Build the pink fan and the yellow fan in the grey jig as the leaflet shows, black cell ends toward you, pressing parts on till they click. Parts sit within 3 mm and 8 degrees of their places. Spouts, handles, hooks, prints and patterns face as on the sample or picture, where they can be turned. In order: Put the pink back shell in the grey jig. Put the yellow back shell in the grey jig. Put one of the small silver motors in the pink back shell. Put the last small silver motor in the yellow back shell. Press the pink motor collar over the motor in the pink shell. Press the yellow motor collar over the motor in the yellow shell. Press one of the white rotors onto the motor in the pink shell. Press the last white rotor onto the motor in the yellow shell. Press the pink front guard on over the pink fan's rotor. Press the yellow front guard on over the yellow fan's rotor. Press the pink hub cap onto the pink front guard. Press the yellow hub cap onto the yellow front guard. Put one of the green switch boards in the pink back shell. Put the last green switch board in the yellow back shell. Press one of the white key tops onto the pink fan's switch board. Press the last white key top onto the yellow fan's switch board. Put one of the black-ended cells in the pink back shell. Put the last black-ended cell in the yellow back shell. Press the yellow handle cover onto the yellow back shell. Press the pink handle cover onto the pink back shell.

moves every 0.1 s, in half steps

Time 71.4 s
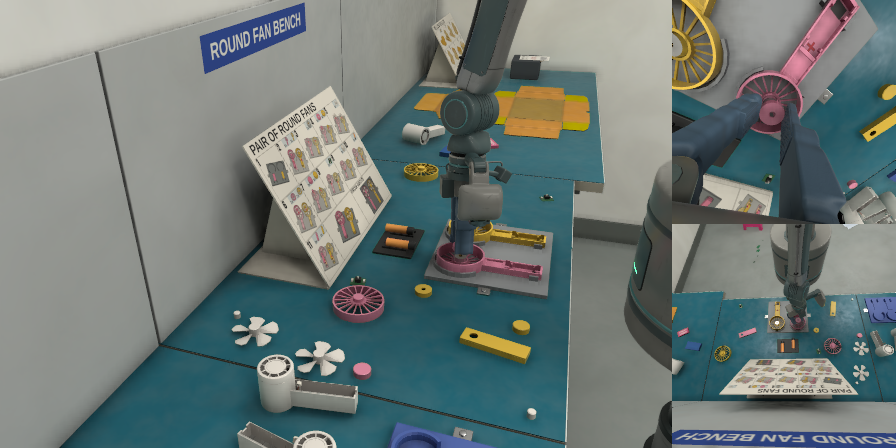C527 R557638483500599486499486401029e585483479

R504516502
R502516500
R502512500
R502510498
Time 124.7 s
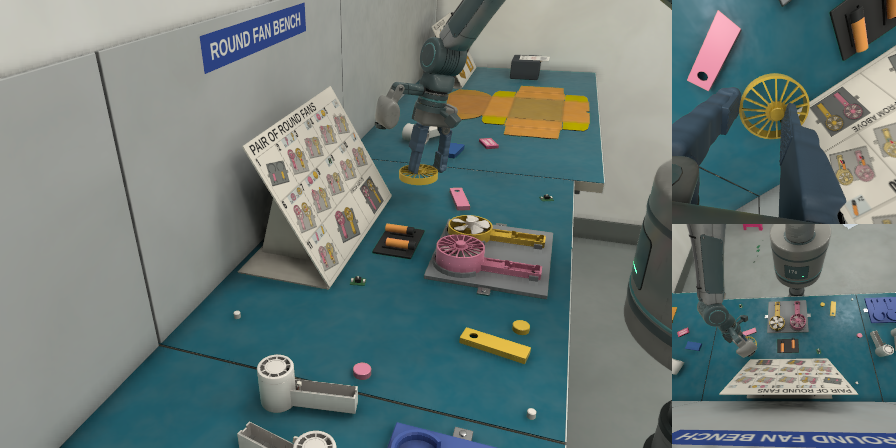C527 R543629560479598492408478466053e600497514

R486494396500496500500
R486496396498496499500
R484500397498494499500
R485504408
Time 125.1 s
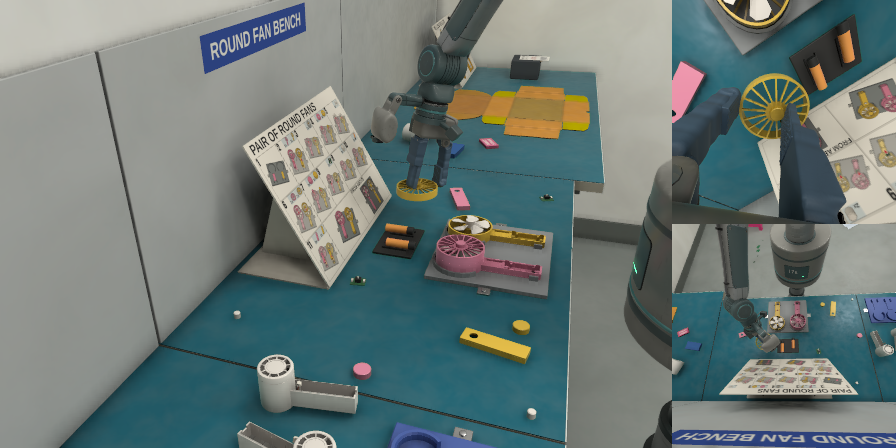C527 R539629536480598491410478463053e596490504

R488506428
R495504455
R498500478
R500498494
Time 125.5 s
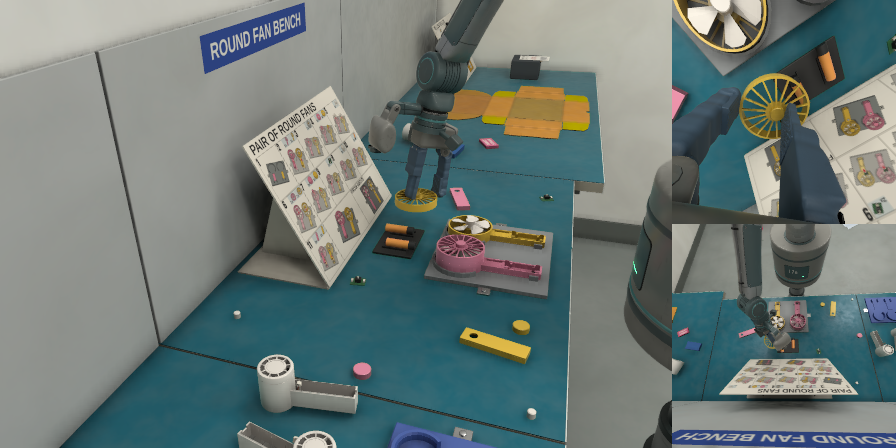C527 R538630528480598491410478463053e593488499

hold
hold
R501498498500498500500
hold
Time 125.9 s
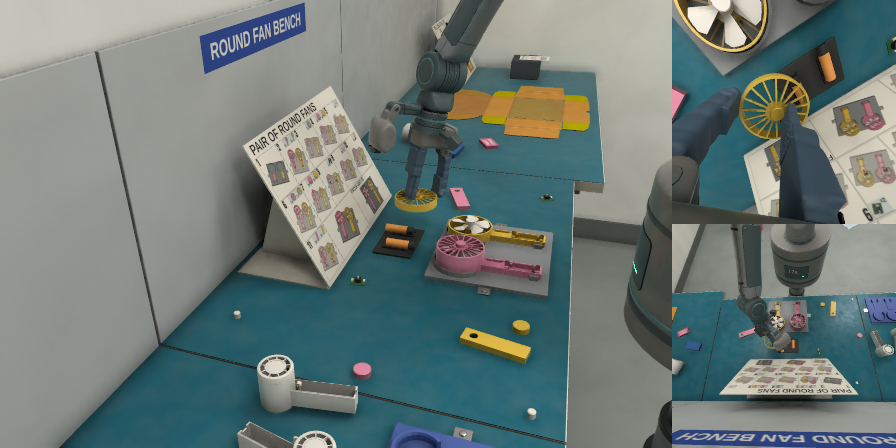C527 R538630528480598491410478462053e593488499

hold
B496500500
B484500500
B468499500
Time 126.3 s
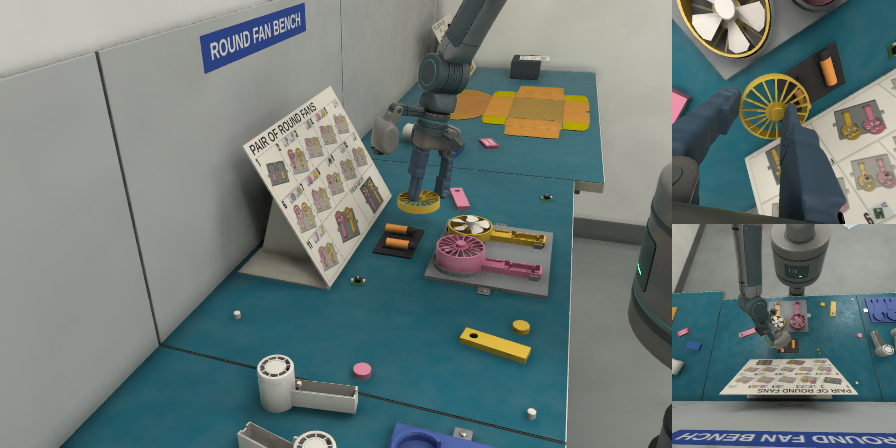C527 R539631528481598490410479462053e595488498

B454499500
B447499500
B448500500
B457500500
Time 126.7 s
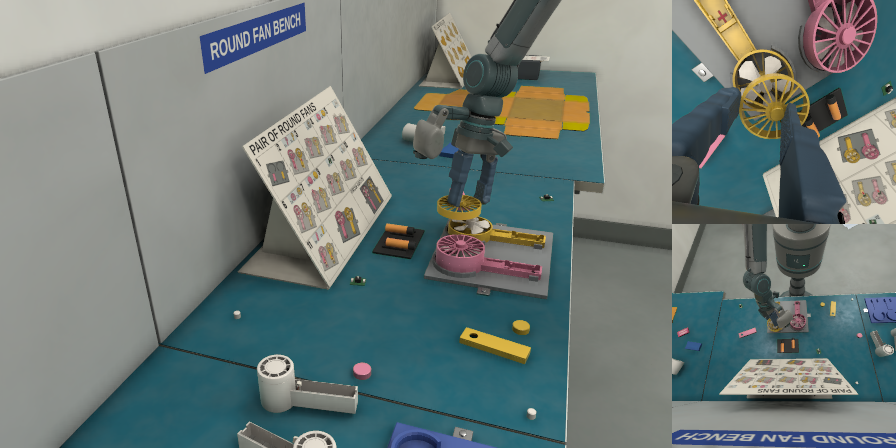C527 R560630516480598491410478462053e613488489

R497500501500500500500 B471500500
hold
R497500501
hold
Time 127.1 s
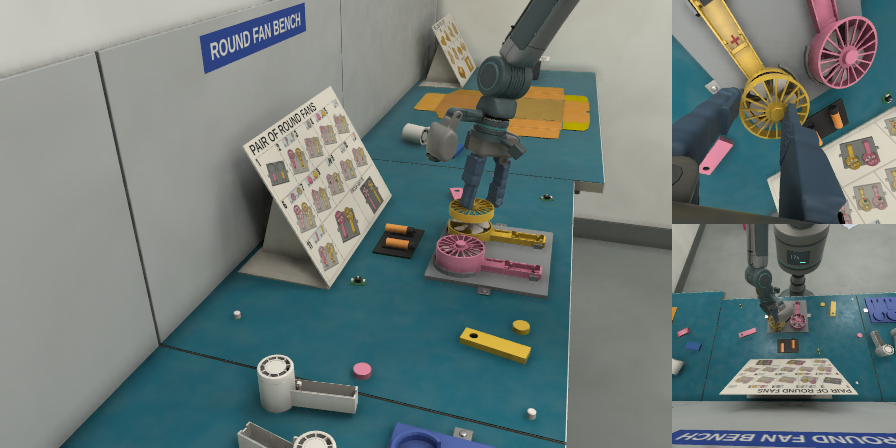C527 R564630515480598491410478462053e620488486

hold
hold
hold
hold
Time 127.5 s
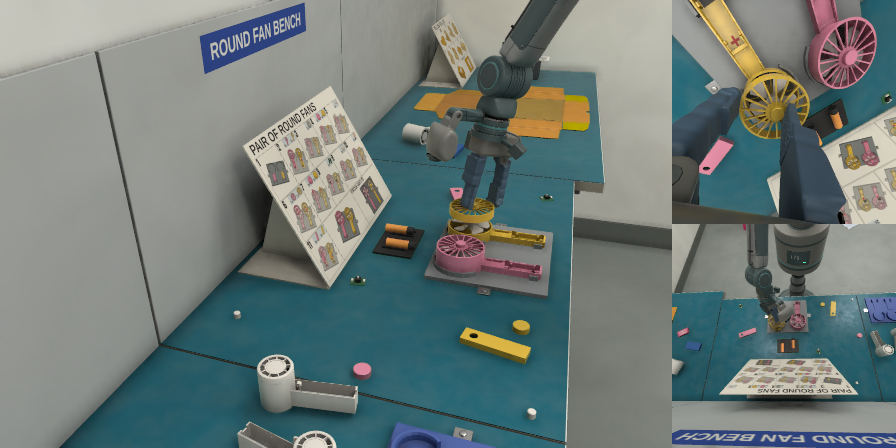C527 R564630515480598491410478462053e620488486

hold
hold
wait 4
R502506496
R504514495
